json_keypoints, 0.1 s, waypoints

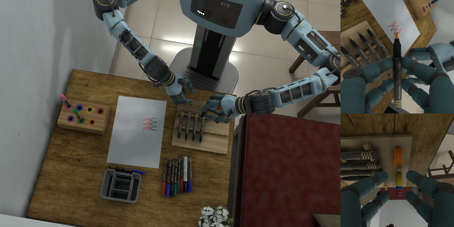R 416 39 88, -15 56 -81, -97 -26 0, 25, tips 18 -21 130, 19 21 131, -19 21 131, -19 -21 131. L 468 140 167, 16 -72 -67, -34 -68 65, 6, tips 19 11 130, 19 -12 130, -19 -11 130, -19 12 130. Base. Camera 957 171 1235, -36 -13 -93, -44 90 4
{"right": {"points": [434.0, -28.4, 185.4, 438.0, 44.8, 87.8, 394.4, 33.3, 87.7], "thumb": [18.1, -20.6, 130.5], "index": [18.6, 20.7, 131.0], "middle": [-18.6, 20.6, 131.3], "ring": [-18.6, -20.7, 131.0]}, "left": {"points": [448.0, 226.7, 247.8, 463.3, 131.1, 175.7, 472.3, 149.1, 158.6], "thumb": [19.3, 11.0, 129.6], "index": [18.6, -11.6, 129.9], "middle": [-18.6, -10.8, 130.0], "ring": [-18.6, 11.7, 129.9]}, "base": [0.0, 0.0, 0.000]}

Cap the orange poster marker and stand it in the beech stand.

{"right": {"points": [430.4, -23.4, 182.7, 434.4, 50.3, 85.4, 391.0, 38.8, 85.3], "thumb": [18.1, -21.2, 130.0], "index": [18.6, 21.5, 131.1], "middle": [-18.6, 20.5, 131.3], "ring": [-18.6, -21.4, 131.8]}, "left": {"points": [446.6, 232.8, 246.7, 463.7, 139.2, 172.8, 471.0, 152.8, 160.0], "thumb": [19.3, -24.0, 105.5], "index": [18.6, 36.6, 74.5], "middle": [-18.6, 37.0, 72.1], "ring": [-18.6, -36.6, 77.8]}, "base": [-0.3, -0.3, 0.000]}
